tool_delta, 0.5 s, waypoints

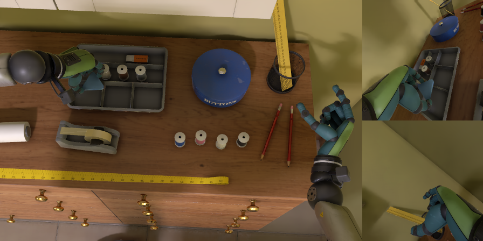R 323 852 386, -45 -5 89, 89 -3 45, 55, tips 15 -1 125, 15 95 126, 6 44 74, -10 40 66, -21 39 60. L -230 959 483, 2 100 1, -71 2 -71, 32, tips 15 -14 124, 15 -77 125, 6 -45 66, -10 -42 58, -22 -41 52. Camera 1035, 1 93 36, 100 -1 0

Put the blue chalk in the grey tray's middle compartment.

R500500500500500501499t500500500i501499500m500500499r500500499l500500499 L549473520500500507485t501493499i500506499m500500500r500501500l500500500
